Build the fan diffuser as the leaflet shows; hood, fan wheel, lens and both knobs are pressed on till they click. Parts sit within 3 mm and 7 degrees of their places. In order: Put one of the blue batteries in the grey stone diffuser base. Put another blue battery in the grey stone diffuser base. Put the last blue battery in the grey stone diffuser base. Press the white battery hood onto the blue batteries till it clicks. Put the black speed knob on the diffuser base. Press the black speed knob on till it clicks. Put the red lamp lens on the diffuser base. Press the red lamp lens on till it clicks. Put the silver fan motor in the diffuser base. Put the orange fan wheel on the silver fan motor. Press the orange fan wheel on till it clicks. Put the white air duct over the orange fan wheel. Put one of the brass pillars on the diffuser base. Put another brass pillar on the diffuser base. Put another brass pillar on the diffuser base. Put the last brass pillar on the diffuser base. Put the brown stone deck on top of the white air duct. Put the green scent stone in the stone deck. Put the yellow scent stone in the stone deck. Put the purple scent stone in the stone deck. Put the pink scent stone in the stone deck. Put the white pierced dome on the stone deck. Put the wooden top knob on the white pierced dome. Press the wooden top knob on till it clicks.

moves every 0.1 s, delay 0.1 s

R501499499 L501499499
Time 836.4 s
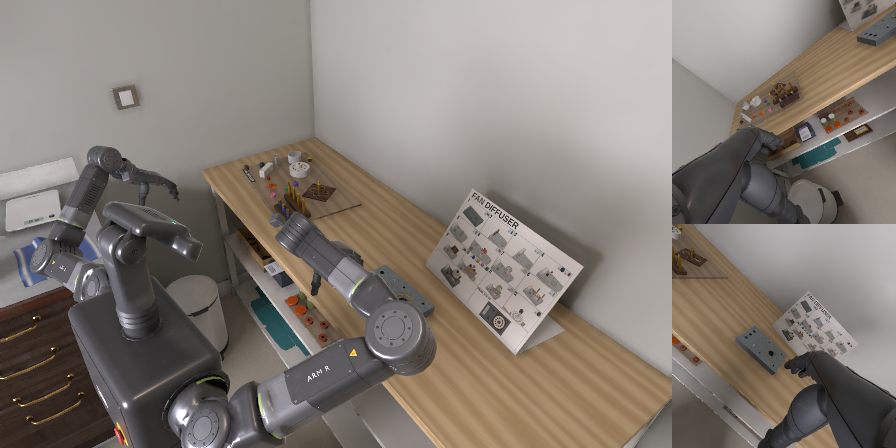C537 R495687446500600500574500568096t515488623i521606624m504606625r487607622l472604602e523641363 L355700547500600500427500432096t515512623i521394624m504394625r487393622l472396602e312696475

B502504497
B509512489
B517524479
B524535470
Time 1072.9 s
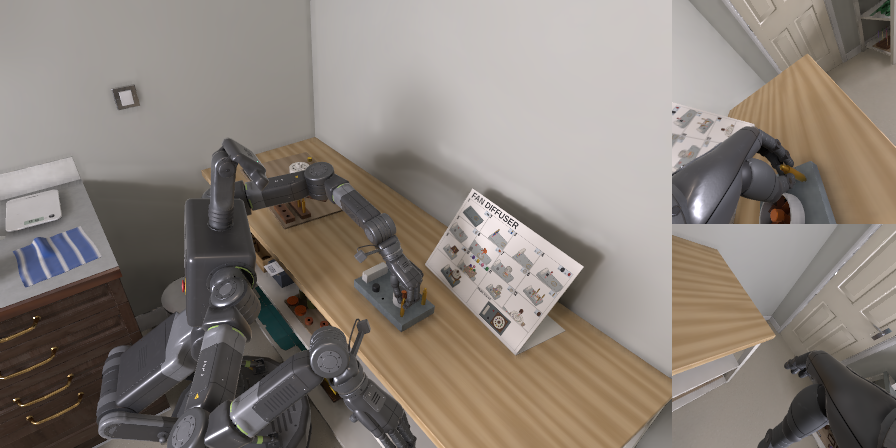C537 R519714367500600500587500451096t515488623i521606624m504606625r487607622l472604602e434708360 L544737476503600497428504569003t516462624i523441626m506447625r490457556l478459551e484688561

L499499501499500499500
hold
hold
L498501501
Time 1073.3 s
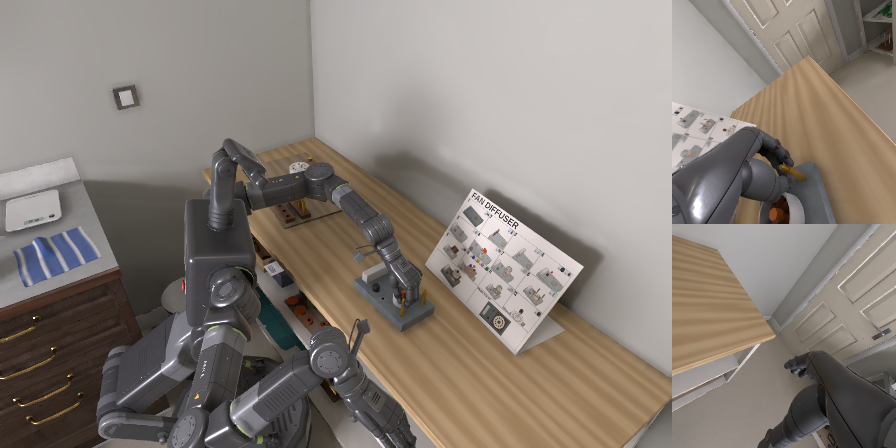C537 R519714367500600500587500451096t515488623i521606624m504606625r487607622l472604602e434708360 L544737476505600496428506569003t516462624i523441626m506447625r490457556l478459551e483689563

L499504501
L499505501
L499503500
hold
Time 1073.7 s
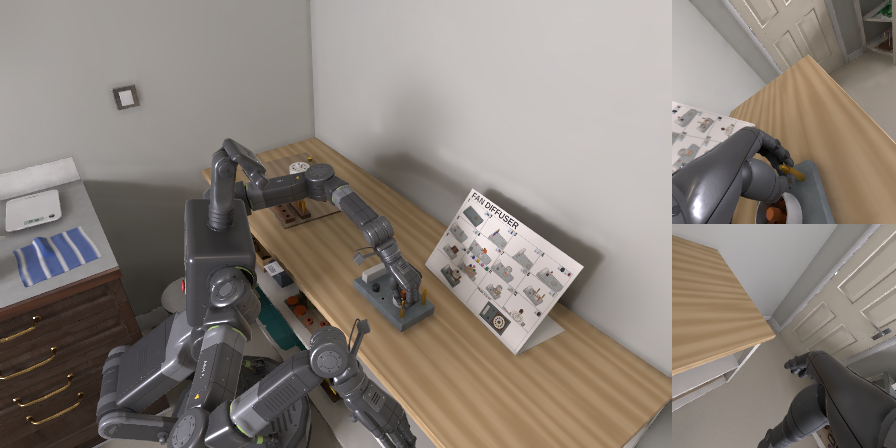C537 R519714367500600500587500451096t515488623i521606624m504606625r487607622l472604602e434708360 L544739476505600496428506569003t516462624i523441626m506447625r490457556l478459551e484690563

hold
Lt501495498i499505498
L499499501t501500500i500500501m500499500
Lt500501500i500499500
Lt500502500i500499500m500498500
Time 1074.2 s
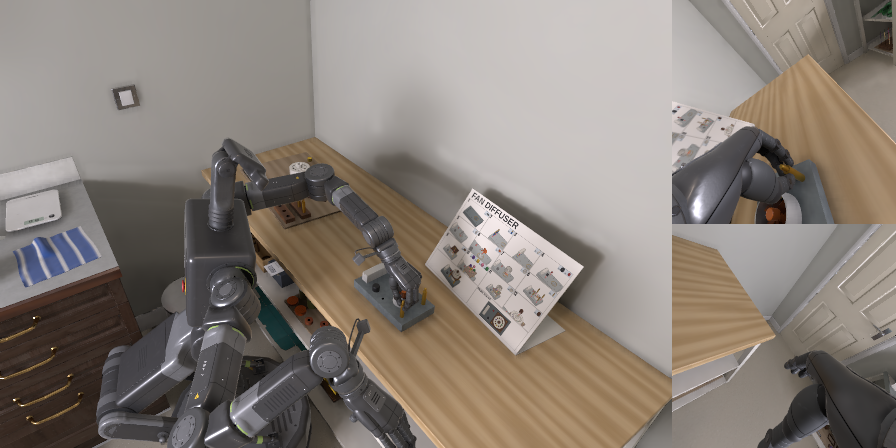C537 R519714367500600500587500451096t515488623i521606624m504606625r487607622l472604602e434708360 L544739476505600496428506569004t516462624i524439626m506447625r490457556l478459551e484690563

Lt500502500i500499499m500497500
Lt500503500i500498499m500496500
L499497501t500508500i500492499m500488500r500502504l500501502
L499494501t500513500i500487500m500484501r500501503l501502505
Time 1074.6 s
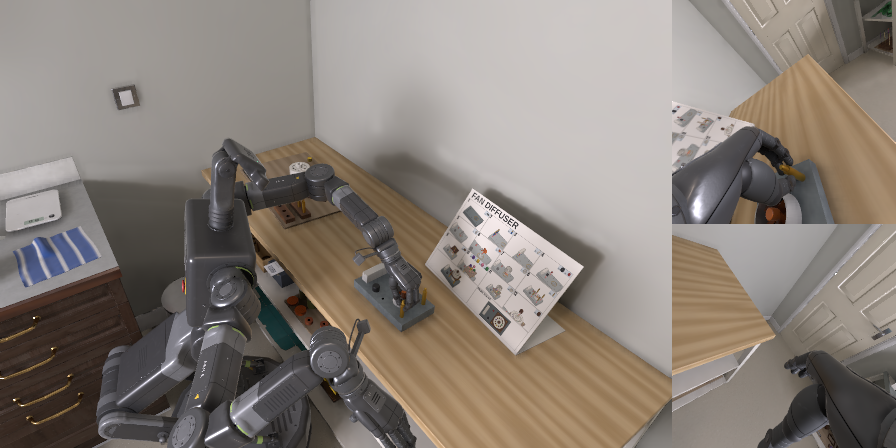C537 R519714367500600500587500451096t515488623i521606624m504606625r487607622l472604602e434708360 L544739476505600496428506569010t516465624i524438625m506443625r490457556l478459551e484690563

L500488500502500503500t499513500i500489500m500486501r500502507
L499482501504500505500i500495500r500500504l500501503
L494475507503499504500m500497500r500500504l500500502
L488472517i500501500r500500502l500500502
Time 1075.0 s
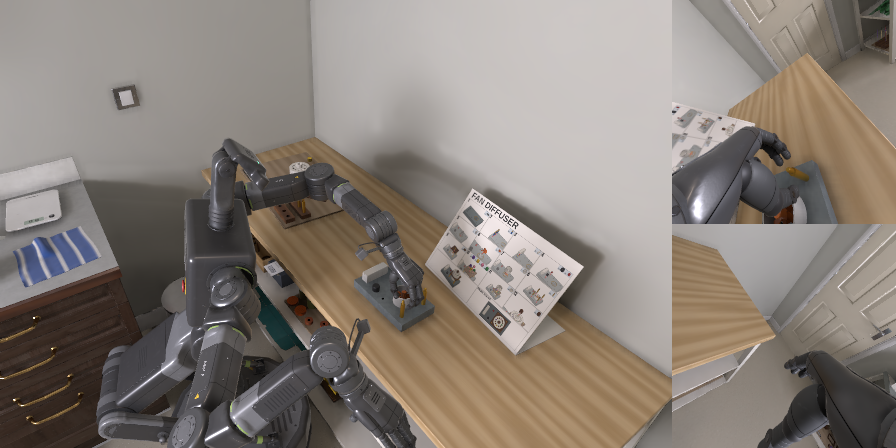C537 R519714367500600500587500451096t515488623i521606624m504606625r487607622l472604602e434708360 L543734477500600499428501569036t515479624i524426625m506428626r490459562l478461556e484688561

L480479535500497500500r500500502e489484535
L472492549500496500500l500500502e483488551
L468498555500495500500r500500502e478492556
L467500555500495500500r500501501e475497554
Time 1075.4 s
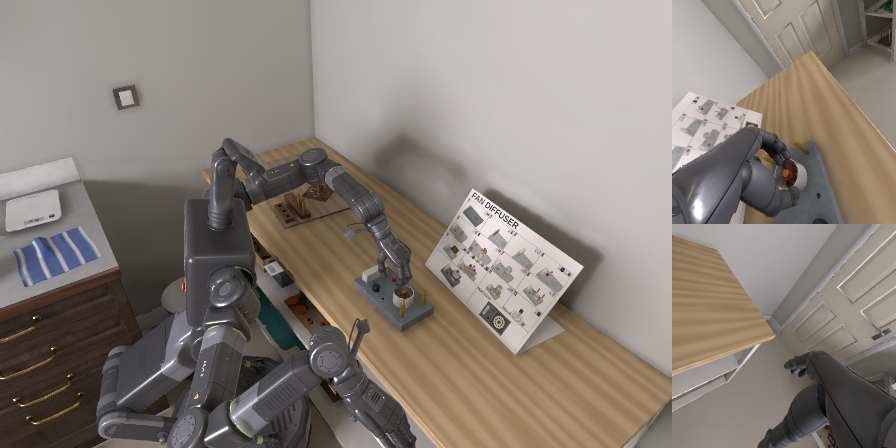C537 R519714367500600500587500451096t515488623i521606624m504606625r487607622l472604602e434708360 L534727492500600500424500565037t515479624i524427625m506427625r490459564l478461559e479682575

L467499555500496500500r500501501l501500501e470496552
L466500555500496501500
L466499556500496501500
L467499555500496501500
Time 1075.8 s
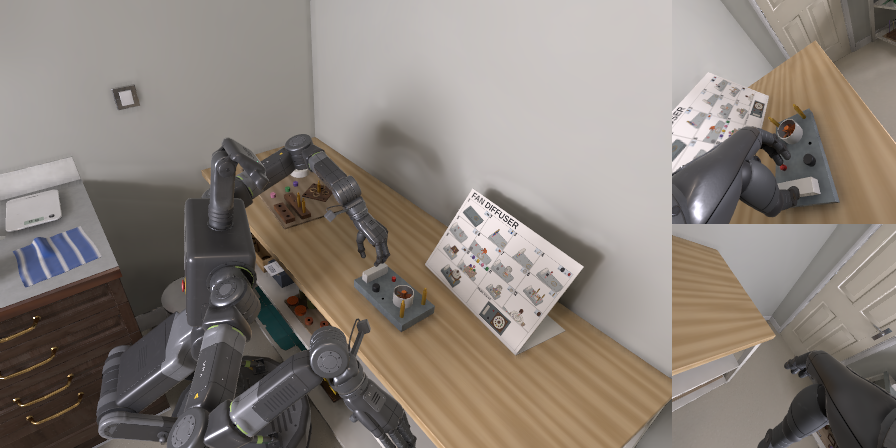C537 R519714367500600500587500451096t515488623i521606624m504606625r487607622l472604602e434708360 L521727515501600499420501560037t515480624i524427625m506427625r490460566l479461560e466681598

L467499556501495501500
L467500555501495501500e451504538
L467499555500496500500e446505534
L467499556500496500500
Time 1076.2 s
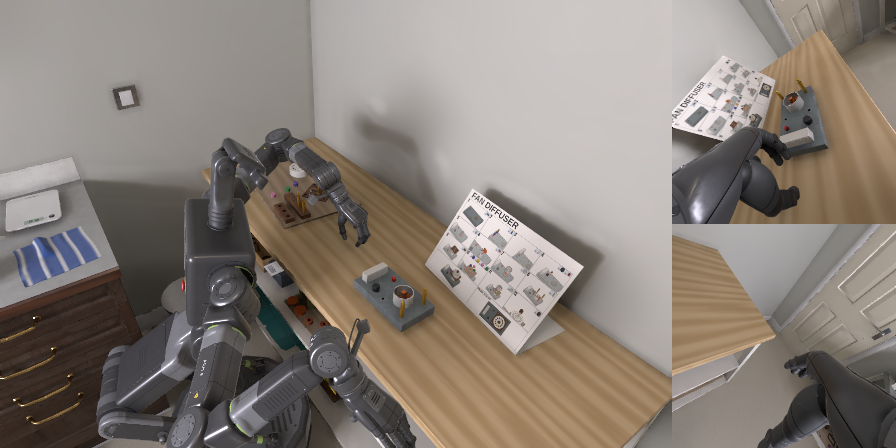C537 R519714367500600500587500451096t515488623i521606624m504606625r487607622l472604602e434708360 L507727538500600500416500555037t515480624i524427625m506427625r490460566l479461560e447684616

L467499556500495501500
L468500556500495501500
L468500555500496501500
L468500555501496501500
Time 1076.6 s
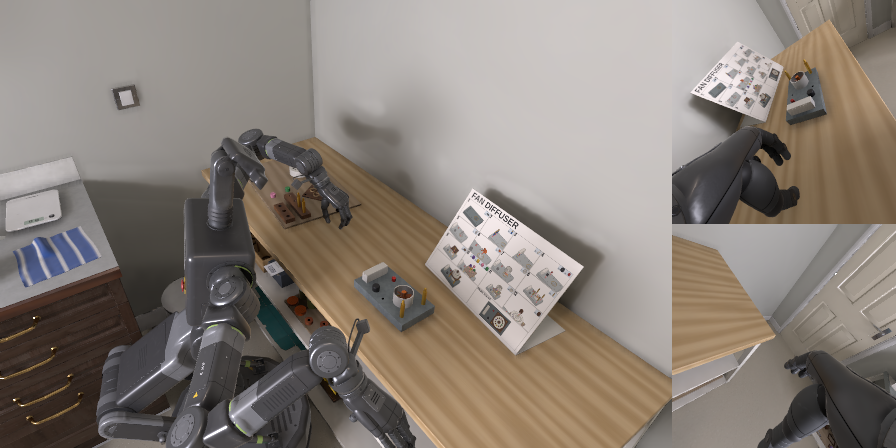C537 R519714367500600500587500451096t515488623i521606624m504606625r487607622l472604602e433708360 L493727561501600499413501549037t515480624i524427625m506427625r490460566l479461560e420689628

L468500555501495501500
L468499555500495501500
L468499555500496500500
L469500555500496500500
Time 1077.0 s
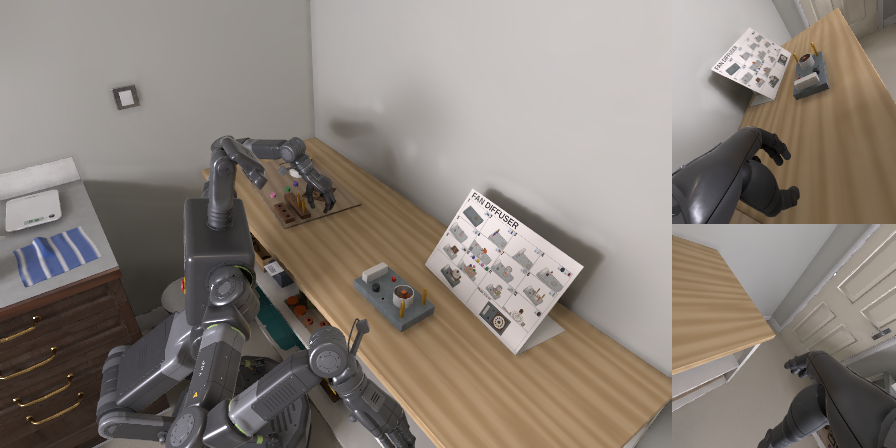C537 R518714367500600500587500451096t515488623i521606624m504606625r487607622l472604602e433708360 L479727584500600500410500543037t515480624i524427625m506427625r490460566l479461560e394697630

L469500555500495501500e455515489
L469499555500495501500e462515488
L470499553501496500500e468514488
L472500550501496500500e474511488
